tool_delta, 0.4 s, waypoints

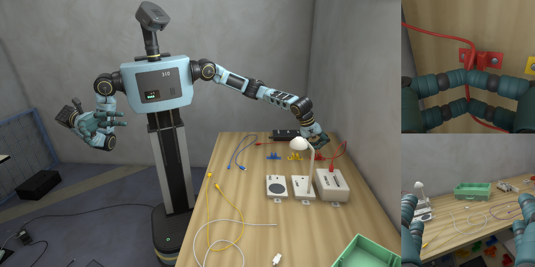R -334 275 681, 84 6 -54, -54 11 -83, 112, tips 19 -66 131, 19 66 131, -19 66 131, -19 -66 131. L 470 571 919, 37 93 -9, -90 38 20, 0, tips 19 4 107, 19 -6 109, -19 -6 109, -19 5 108. Base. Camera 617, -5 43 90, 99 11 0

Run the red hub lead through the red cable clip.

R500500499500500500500 L499495505501499500500t500489492i500517483m500517484r500484486 B500500500
